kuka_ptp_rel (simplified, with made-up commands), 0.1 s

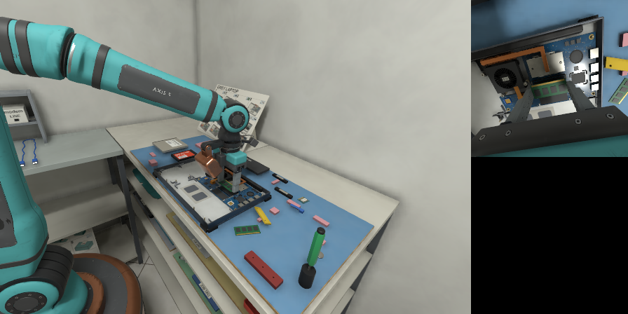R joints 8 -2 113 0 69 161, 611 -75 52, -1 0 -100, 20 -98 0, 67. Camera 328 -593 431, 46 78 -43, 87 -49 5

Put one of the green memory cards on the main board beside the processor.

PTP_REL {A1 0.02, A2 0.01, A3 0.00, A4 0.01, A5 0.02, A6 0.26}
GRIP(62.7)
